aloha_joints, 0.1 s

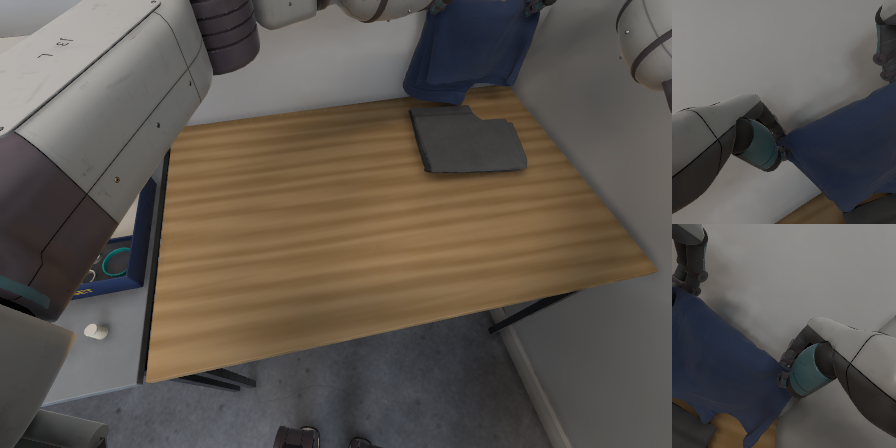R joints 92 29 -42 52 62 -48 -12, 1072 -298 301, 33 11 -94, 89 30 35, 2, tips 23 50 151, 29 73 154, 7 72 153. L joints 111 6 -90 60 31 -71 79, 1018 -77 308, 35 10 -93, -90 -23 -36, 0, tips 22 -54 151, 28 -74 154, 6 -69 153. Torso joints 478. Base. Head 10 58. Camera 185 12 645, 52 9 -85, 17 -98 0
[1.935, 0.110, -1.570, 1.045, 0.546, -1.241, 1.371, 0.00, 0.022, -0.054, 0.151, 0.028, -0.074, 0.154, 0.006, -0.069, 0.153, 1.608, 0.507, -0.735, 0.909, 1.074, -0.843, -0.201, 0.02, 0.023, 0.050, 0.151, 0.029, 0.073, 0.154, 0.007, 0.072, 0.153, 0.478, 0.000, 0.000, 0.000, 0.175, 1.020]

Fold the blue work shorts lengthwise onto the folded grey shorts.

[1.932, 0.100, -1.569, 1.024, 0.539, -1.226, 1.368, 0.00, 0.026, -0.081, 0.138, 0.029, -0.051, 0.145, 0.006, -0.061, 0.149, 1.607, 0.503, -0.733, 0.898, 1.070, -0.827, -0.203, 0.00, 0.025, 0.077, 0.139, 0.029, 0.050, 0.144, 0.006, 0.062, 0.149, 0.478, 0.000, 0.000, 0.000, 0.174, 1.020]
